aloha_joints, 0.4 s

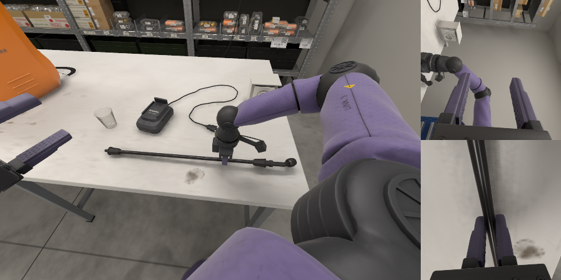R joints 97 69 -125 108 80 -60 -4, 302 -278 31, -1 0 -100, -70 71 0, 11. L joints 38 42 -19 133 84 -43 -100, 338 18 339, 39 -92 -1, -3 -2 100, 48. Torso joints 415. Camera 96 -50 475, 51 -41 -75, -63 -78 0
[0.662, 0.738, -0.340, 2.329, 1.471, -0.757, -1.738, 0.70, 1.690, 1.212, -2.185, 1.882, 1.403, -1.040, -0.069, 0.16, 0.415]

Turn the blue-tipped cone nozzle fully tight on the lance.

[0.663, 0.736, -0.341, 2.326, 1.473, -0.757, -1.741, 0.70, 1.650, 1.185, -2.190, 1.852, 1.389, -1.004, -0.058, 0.00, 0.415]
